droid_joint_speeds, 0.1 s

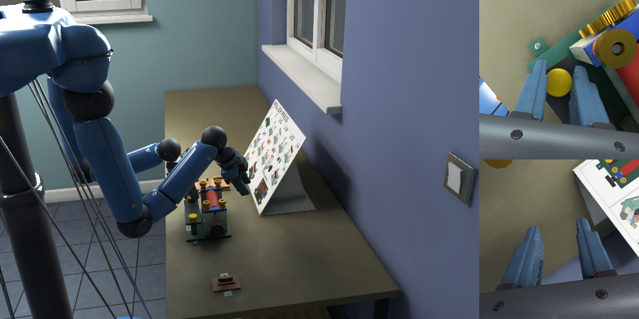R joints -11 4 122 0 -98 49, 517 -126 176, 47 9 -87, 52 77 36, 37. L joints -37 -5 117 -19 -102 -122, 399 61 83, 32 16 -93, 45 -89 0, 27. Torso joints 686. Base. Camera -77 -1279 868, 41 81 -42, 89 -46 -3

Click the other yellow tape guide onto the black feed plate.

[0.00, -0.01, 0.02, 0.00, -0.01, 0.00, 0.61, -0.01, 0.02, 0.10, -0.01, -0.11, -0.03, 0.80, -0.001, 0.000, 0.000, 0.00]
